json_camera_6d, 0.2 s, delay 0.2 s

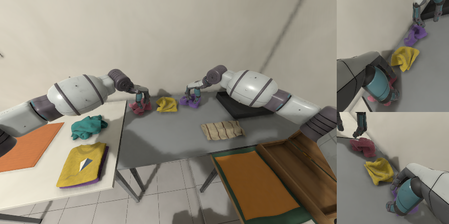R 168 -90 804, 0 73 68, -62 -54 58, 36, tips 22 30 153, 30 86 155, 6 86 155. L -168 -55 761, 0 74 68, -43 61 -67, 36, tips 21 -30 153, 30 -86 155, 6 -86 155. Base. Head -10 42. Camera 1416, 0 -74 -67
{"right": {"position": [0.168, -0.090, 0.804], "rotation": [-0.787, 0.418, -0.454, -0.617, -0.537, 0.575], "gripper": 0.036, "thumb": [0.022, 0.030, 0.153], "index": [0.030, 0.086, 0.155], "middle": [0.006, 0.086, 0.155]}, "left": {"position": [-0.168, -0.055, 0.761], "rotation": [0.904, 0.290, -0.315, -0.428, 0.611, -0.665], "gripper": 0.036, "thumb": [0.021, -0.030, 0.153], "index": [0.030, -0.086, 0.155], "middle": [0.006, -0.086, 0.155]}, "base": [0.000, 0.000, 0.000], "head": [-0.176, 0.735]}

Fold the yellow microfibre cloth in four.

{"right": {"position": [0.168, -0.090, 0.804], "rotation": [-0.787, 0.418, -0.454, -0.617, -0.537, 0.575], "gripper": 0.036, "thumb": [0.022, 0.030, 0.153], "index": [0.030, 0.086, 0.154], "middle": [0.006, 0.086, 0.155]}, "left": {"position": [-0.157, -0.061, 0.773], "rotation": [0.922, 0.263, -0.285, -0.388, 0.624, -0.679], "gripper": 0.029, "thumb": [0.022, -0.036, 0.153], "index": [0.030, -0.083, 0.154], "middle": [0.006, -0.085, 0.155]}, "base": [0.000, 0.000, 0.000], "head": [-0.176, 0.735]}
